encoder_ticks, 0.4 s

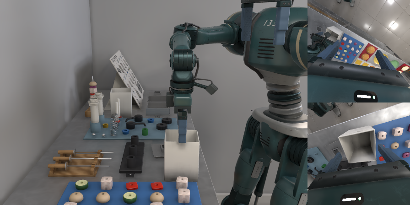R joints 90 -16 -100 56 -84 86 -90, 450 137 1014, -3 -6 -100, 32 95 -7, 110. L joints 149 67 -116 106 119 -112 39, 351 348 1294, 0 0 -100, 0 100 0, 110. Torso joints 493. Base. Camera 763 942 1341, -26 -93 -27, -96 27 0
3070,1866,909,2682,1093,3022,1022,110,3742,2813,730,3252,3405,772,2497,110,493,0,0,2048

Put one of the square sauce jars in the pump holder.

3070,1898,893,2746,1082,2962,1068,110,3742,2815,730,3254,3403,774,2497,110,494,0,0,2048
